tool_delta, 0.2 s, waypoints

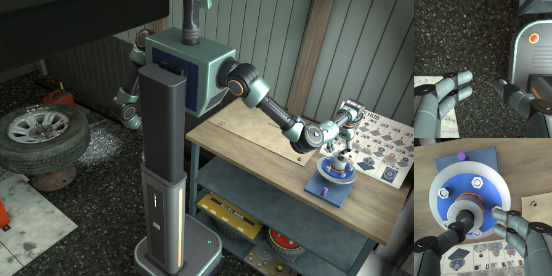R 658 984 1200, -1 100 0, -73 -1 69, 25, tips 0 -21 145, 12 20 147, -12 21 147. L -262 1368 1478, -11 99 6, 73 12 -67, 30, tips 0 24 145, 12 -23 147, -12 -23 147. Base. Camera 2028, 4 62 79, 100 -6 0

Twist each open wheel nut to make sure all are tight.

R504490500500500534501t500500500i500500500m500500500 L500500500500500500501t500500500i500500500m500500500 B500500500
